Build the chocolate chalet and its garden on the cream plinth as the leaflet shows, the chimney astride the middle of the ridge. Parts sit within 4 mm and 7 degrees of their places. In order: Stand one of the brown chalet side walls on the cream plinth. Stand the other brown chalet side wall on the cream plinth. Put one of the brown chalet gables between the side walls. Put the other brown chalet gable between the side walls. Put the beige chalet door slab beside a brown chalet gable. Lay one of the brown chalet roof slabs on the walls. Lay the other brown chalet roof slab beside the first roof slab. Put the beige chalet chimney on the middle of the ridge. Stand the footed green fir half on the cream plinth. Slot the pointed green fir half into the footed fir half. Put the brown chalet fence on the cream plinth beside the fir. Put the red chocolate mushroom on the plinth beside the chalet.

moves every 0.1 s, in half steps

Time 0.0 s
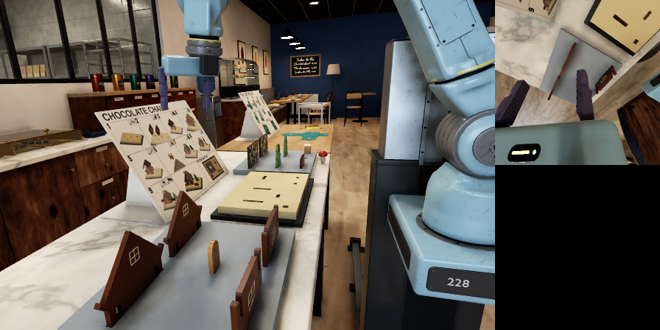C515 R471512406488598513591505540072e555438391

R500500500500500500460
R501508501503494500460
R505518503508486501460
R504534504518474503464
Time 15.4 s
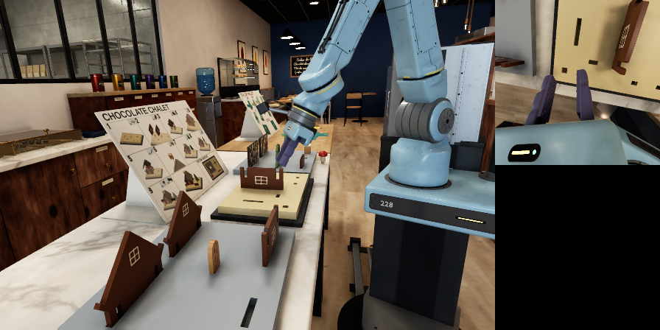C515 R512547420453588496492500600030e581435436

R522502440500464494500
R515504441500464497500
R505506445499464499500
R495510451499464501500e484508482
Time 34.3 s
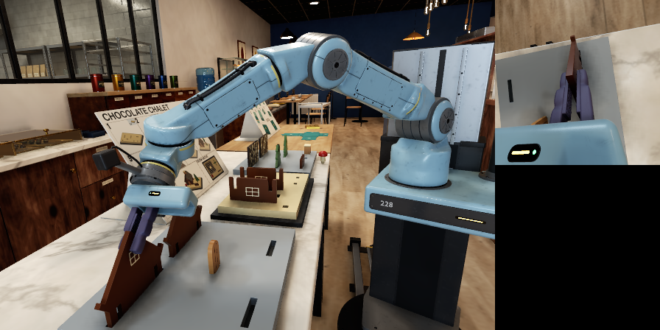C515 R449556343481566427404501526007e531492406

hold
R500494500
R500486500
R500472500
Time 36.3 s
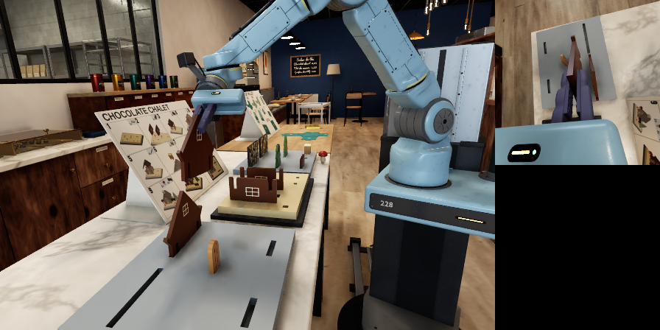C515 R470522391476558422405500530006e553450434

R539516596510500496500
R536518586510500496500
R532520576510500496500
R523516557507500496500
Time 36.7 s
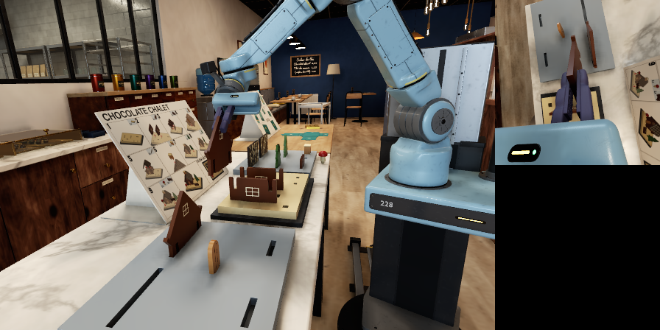C515 R478525410477563426405500530006e557446440

R516510536506500498500
R507506517
hold
hold
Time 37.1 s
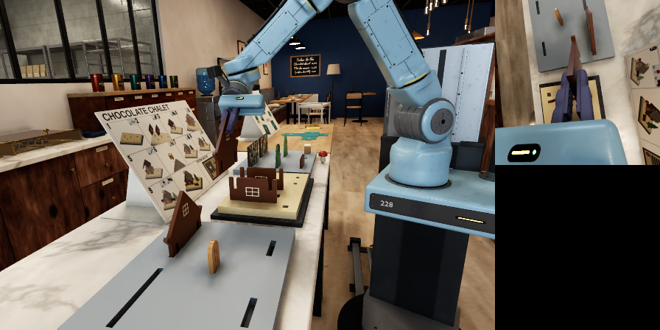C515 R480527415477566428405500530006e557445442

hold
B499500500
B491497500
B477491500
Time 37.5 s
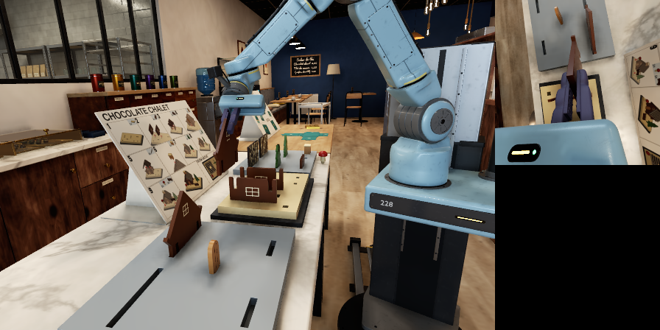C515 R481527416477566428405500530006e558445443

B464486500
B457484500
B460486500
B472490500
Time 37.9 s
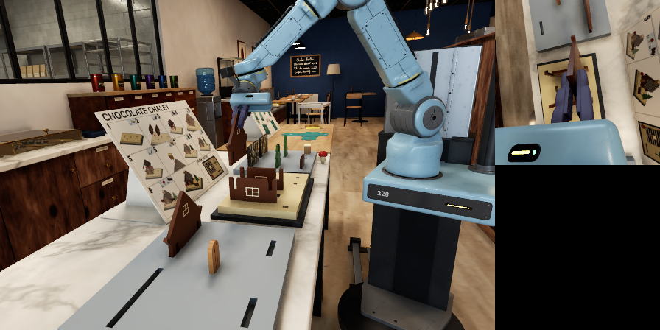C515 R487527435477565428405500530006e563445460

B489495500
hold
hold
hold
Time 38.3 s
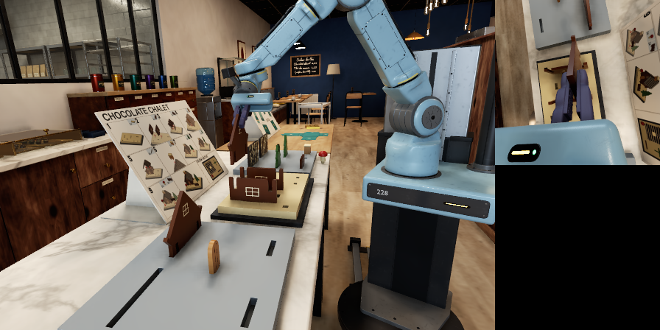C515 R487527435477566428405500530006e564445463

hold
hold
hold
R500506500
R500512500
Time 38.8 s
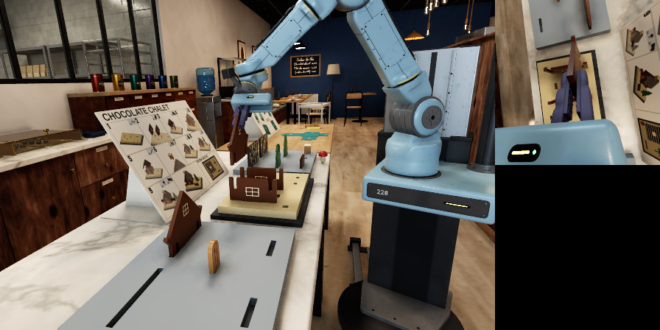C515 R487528436477566428405500530006e564446463

R499518499
R499522499
R500518500
R500512500
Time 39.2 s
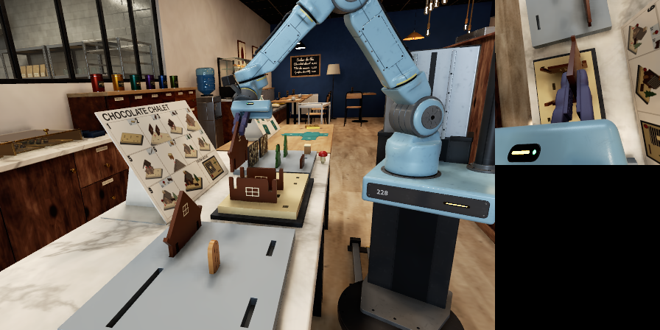C515 R487532435477566428405500530006e562447462

hold
hold
hold
R500502500
R500508500
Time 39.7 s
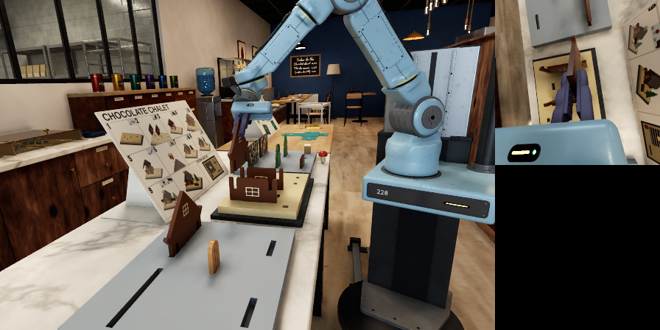C515 R487533435477566428405500530006e561447462

R501516499500500497500
R501520499
R499524499
R500528500
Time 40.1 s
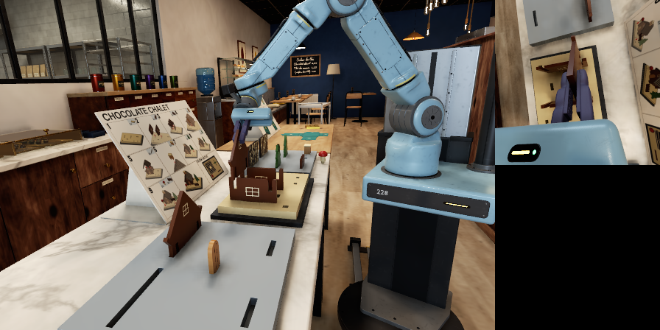C515 R487537435478566428405501530006e559449462

R500530500
R500530500
R500526500
R501522501
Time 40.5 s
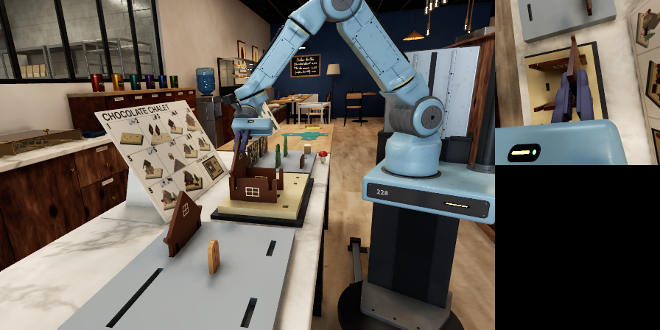C515 R487544435478566428405501530006e555452461

R501524501
R500528500
R500526500
R500522500
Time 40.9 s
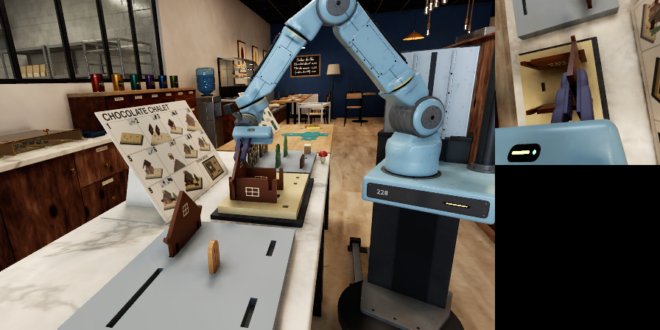C515 R487549435478566428405501530006e552455461

R500516500
R500508500
hold
R500502500
hold
hold
R500500500
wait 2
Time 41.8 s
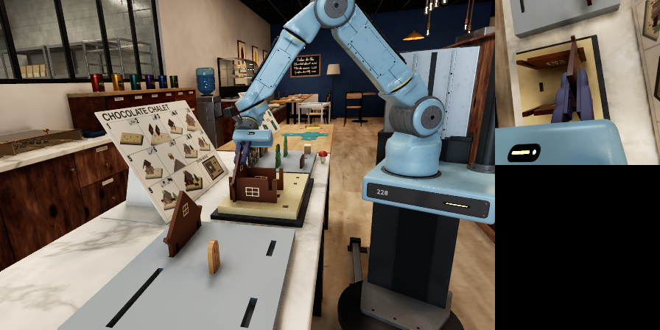C515 R487551435478566428405501530006e551456461

hold
R500500500500500500511
hold
hold
hold
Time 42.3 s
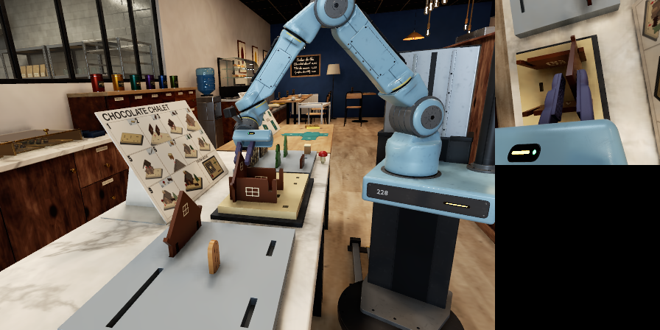C515 R487551435478566428405501530017e551456461

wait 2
R499500501
R498496504
R501488513
R503478521500500500513
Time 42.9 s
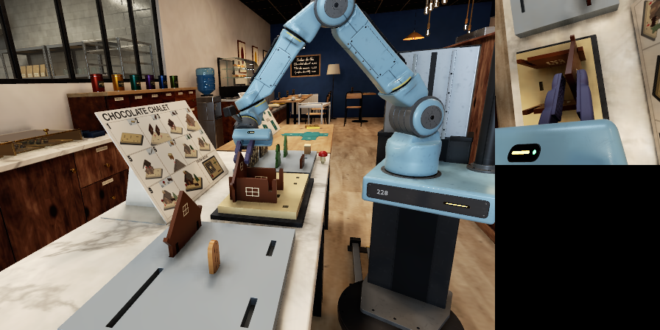C515 R487550436478566428405501530017e552455462

R500464518499500501500
R494454505494500502500
R484448479490500504500
R472452456487500503500
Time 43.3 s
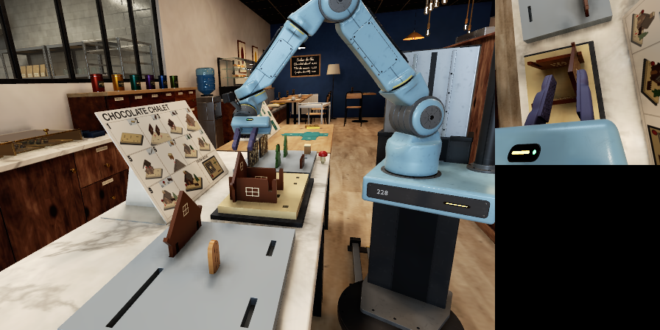C515 R485540437477563425405501530030e555452464

R463470434487498503500
R458492425490498504500
R455510419494498502500
R453522416
